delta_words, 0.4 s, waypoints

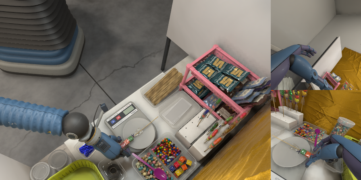R -39 814 235, 34 90 29, 64 0 -77, 27, tips 16 11 144, 15 70 142, 6 36 80, -8 31 71. L -96 620 1004, 50 -17 -85, -80 29 -52, 116, tips 15 27 139, 23 -111 142, 6 -111 142, -11 -111 137. Camera 866, 1 86 51, 100 -1 0

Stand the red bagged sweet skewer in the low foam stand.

R right 1 down 8 away 1 tipaway 0 close 2t499502500i500500500m500499501r500500499 L right 0 tipaway 0
